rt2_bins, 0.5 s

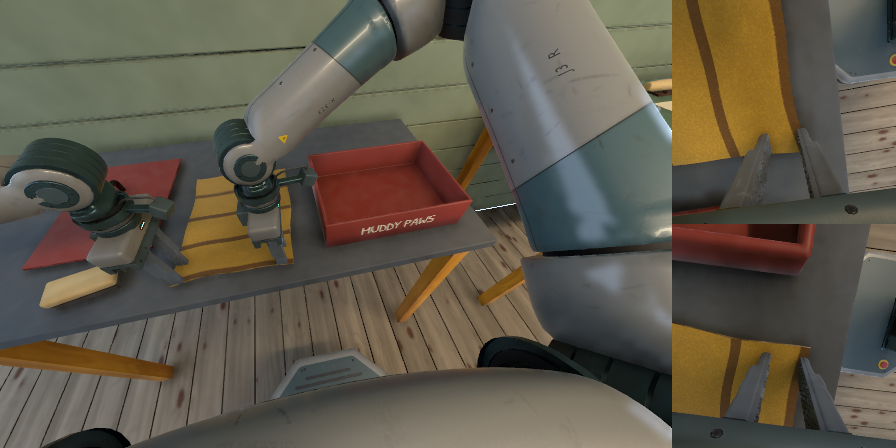R 413 62 17, 0 0 -100, -100 -1 0, 34. L 406 281 17, 0 0 -100, -100 -1 0, 34. Base. Camera 129 -12 459, 61 -12 -79, -18 -98 0

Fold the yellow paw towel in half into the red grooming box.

0 129 128 125 128 128 128 202 129 128 126 128 128 128 201 128 128 128
